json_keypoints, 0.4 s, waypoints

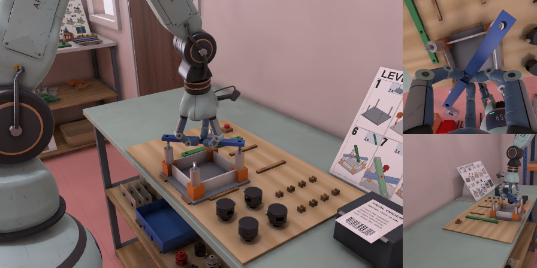R 377 -46 116, 14 8 -99, -87 -47 -16, 20, tips 0 -21 134, 13 10 131, -13 10 131. Base. Camera -223 -582 517, 67 60 -42, 66 -75 -3
{"arm": {"points": [359.8, -55.5, 234.5, 393.9, -36.9, 119.2, 359.3, -55.6, 112.8], "thumb": [0.0, -21.1, 133.6], "index": [12.8, 9.8, 131.0], "middle": [-13.0, 9.8, 131.0]}, "base": [0.0, 0.0, 0.000]}

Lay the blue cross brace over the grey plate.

{"arm": {"points": [359.9, -55.5, 226.9, 387.5, -40.4, 110.4, 366.0, -52.0, 106.5], "thumb": [0.0, -13.3, 129.0], "index": [8.8, 5.1, 128.0], "middle": [-9.2, 5.1, 128.1]}}
